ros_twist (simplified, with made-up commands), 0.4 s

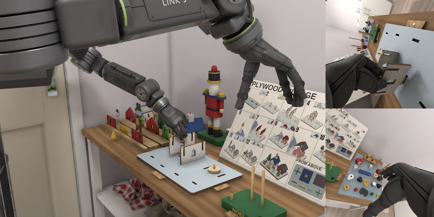R 500 -401 1117, 0 0 -100, 100 0 0, 81, tips 13 -10 103, 18 89 104, 3 90 105, -11 90 102, -24 88 86. L 495 182 849, 48 13 -87, -29 96 -1, 1, tips 13 -31 104, 20 -45 105, 5 -45 105, -9 -36 47, -18 -35 43. Base. Camera 203 -954 1280, 19 94 -27, 98 -21 -4

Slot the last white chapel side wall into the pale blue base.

right_twist: {linear: {x: 0.000, y: 0.000, z: 0.000}, angular: {x: 0.00, y: 0.00, z: 0.00}}
right_gripper: {position: 0.081}
right_thumb: {thumb_x: 0.000, thumb_y: 0.000, thumb_z: 0.000}
right_index: {index_x: 0.000, index_y: 0.000, index_z: 0.000}
right_middle: {middle_x: 0.000, middle_y: 0.000, middle_z: 0.000}
right_ring: {ring_x: 0.000, ring_y: 0.000, ring_z: 0.000}
right_little: {little_x: 0.000, little_y: 0.000, little_z: 0.000}
left_twist: {linear: {x: -0.002, y: 0.001, z: -0.018}, angular: {x: -0.05, y: -0.06, z: 0.10}}
left_gripper: {position: 0.000}
left_thumb: {thumb_x: -0.004, thumb_y: 0.003, thumb_z: 0.002}
left_index: {index_x: 0.000, index_y: 0.000, index_z: 0.000}
left_middle: {middle_x: 0.000, middle_y: 0.000, middle_z: 0.000}
left_ring: {ring_x: 0.000, ring_y: 0.000, ring_z: 0.000}
left_little: {little_x: 0.000, little_y: 0.000, little_z: 0.000}
cmd_vel: {linear: {x: 0.000, y: 0.000}, angular: {z: 0.000}}
